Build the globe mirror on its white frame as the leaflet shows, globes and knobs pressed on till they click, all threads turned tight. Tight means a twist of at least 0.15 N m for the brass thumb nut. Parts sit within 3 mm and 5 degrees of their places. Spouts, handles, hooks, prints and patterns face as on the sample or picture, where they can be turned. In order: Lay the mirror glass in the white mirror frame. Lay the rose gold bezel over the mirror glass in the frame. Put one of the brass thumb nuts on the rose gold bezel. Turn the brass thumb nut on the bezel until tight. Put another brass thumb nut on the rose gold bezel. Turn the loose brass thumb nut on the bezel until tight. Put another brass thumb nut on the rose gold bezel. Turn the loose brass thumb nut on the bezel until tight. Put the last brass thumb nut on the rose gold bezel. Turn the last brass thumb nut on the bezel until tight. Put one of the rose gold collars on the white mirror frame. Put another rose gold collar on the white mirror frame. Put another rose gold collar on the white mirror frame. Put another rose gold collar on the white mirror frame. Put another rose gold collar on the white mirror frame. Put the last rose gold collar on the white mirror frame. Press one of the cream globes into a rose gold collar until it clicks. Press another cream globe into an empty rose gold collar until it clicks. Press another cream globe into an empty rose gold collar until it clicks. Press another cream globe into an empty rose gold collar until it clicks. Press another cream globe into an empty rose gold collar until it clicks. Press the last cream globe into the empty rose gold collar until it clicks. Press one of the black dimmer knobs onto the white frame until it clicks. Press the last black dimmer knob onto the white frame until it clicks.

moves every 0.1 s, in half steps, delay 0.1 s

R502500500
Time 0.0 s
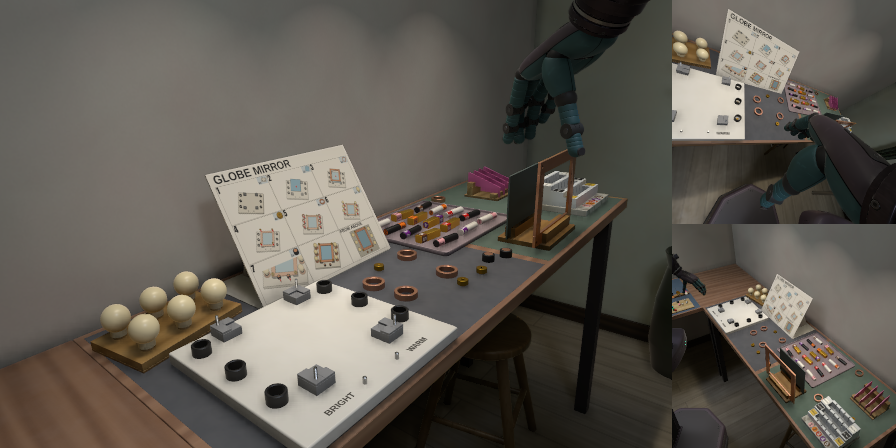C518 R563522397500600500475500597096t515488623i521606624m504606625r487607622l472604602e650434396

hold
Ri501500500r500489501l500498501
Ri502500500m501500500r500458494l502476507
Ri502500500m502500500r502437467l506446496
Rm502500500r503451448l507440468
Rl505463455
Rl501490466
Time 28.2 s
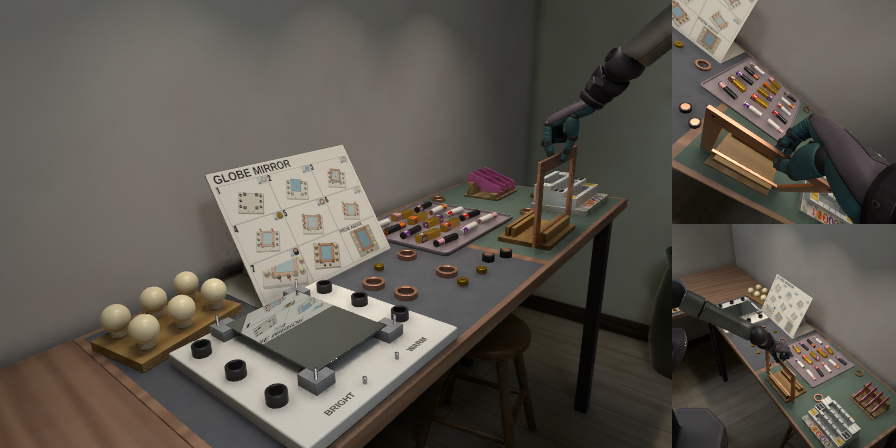C518 R634556540500600500425500566002t515538625i524555626m506556626r490540566l478539560e678456453

R501498496t506543474i495479489m499479487r500500497l501500497
R501488496m499479487r500500497
R501478496r500500497l500500498
R500462498r500500497l500500498
R499450498
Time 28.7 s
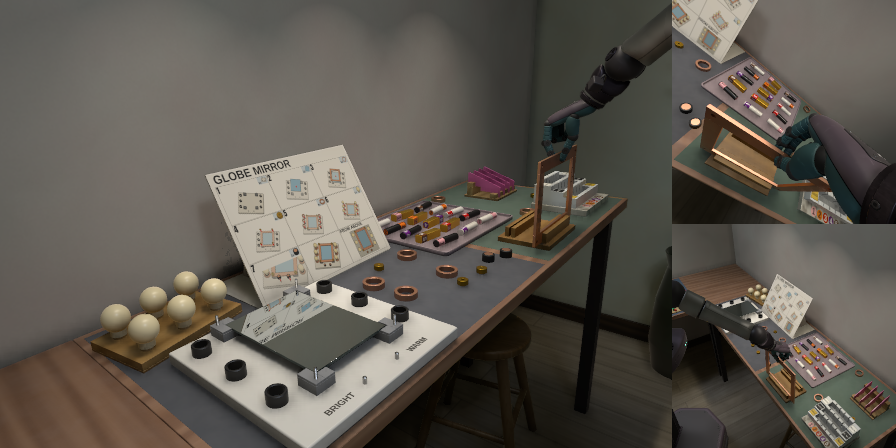C518 R634553539500600500425500566000t516540624i525555625m507555625r490540561l479539555e677455452

R488436489502496500500r500500497l500501498
R472428474501492502500
R447430449503482503500r500501498l500501498
R423440429503476505500
R407454412504470507500e487468455
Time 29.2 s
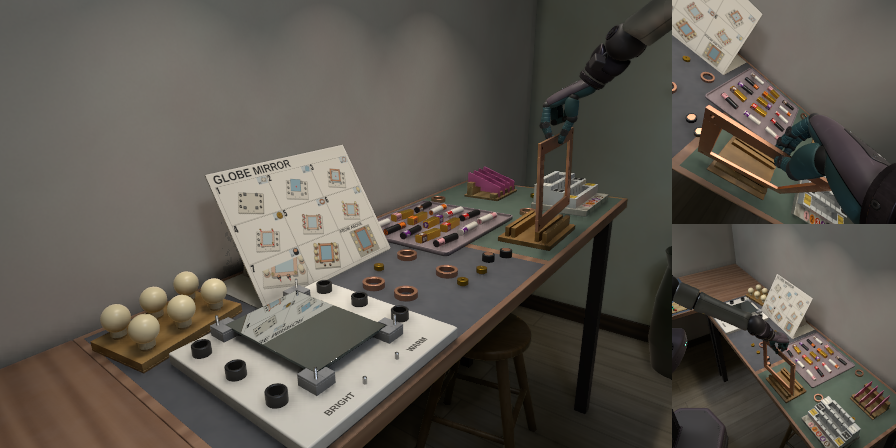C518 R628542535499600501421498561000t516540624i525555625m507555625r491540558l479541553e675449444

R398464406506468510500t506542474r499501499l500501498e490474458
R397472401507466512500e497480464
R395478401507466514500
R397482401506466516500i494479489r500501499
R397486401506468518500
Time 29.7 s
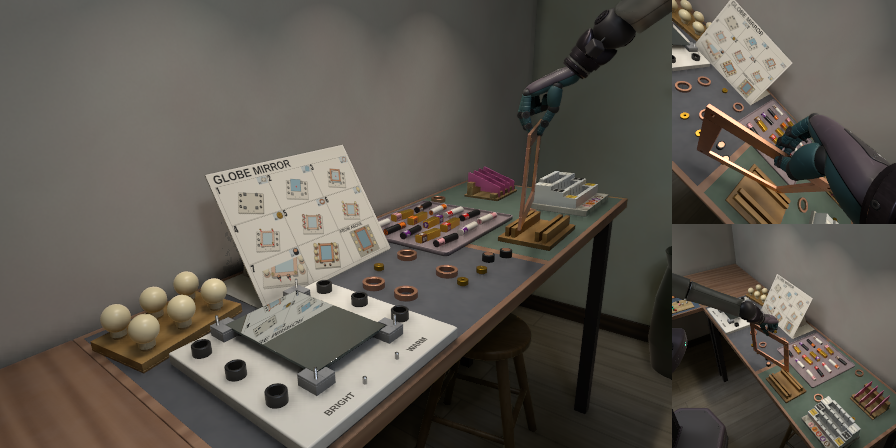C518 R604535514490599505409489539000t516540624i524555625m507555625r490542557l478542551e674444436

R395486401506468518500
R395488403504468517500
R395488403504466517500
R395490403502466517500
R397490401502466515500
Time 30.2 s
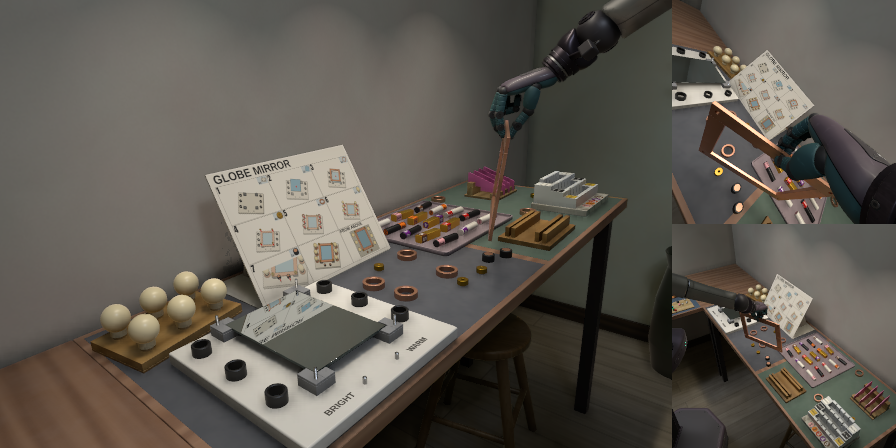C518 R582533494477597504404476516000t516541624i522556625m507555625r490542556l478542551e676445438

R397490403500468515500t506541475r500501499
R397492403501468511500
R403494411500470508500
R432494435500478506500
hold
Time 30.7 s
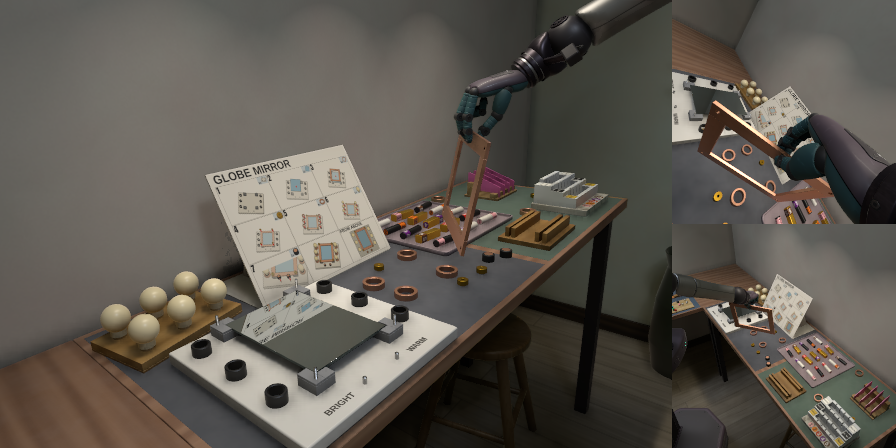C518 R561532475470595499405470495000t516541624i522556625m507555625r490543556l478542551e671449445

hold
hold
hold
hold
hold
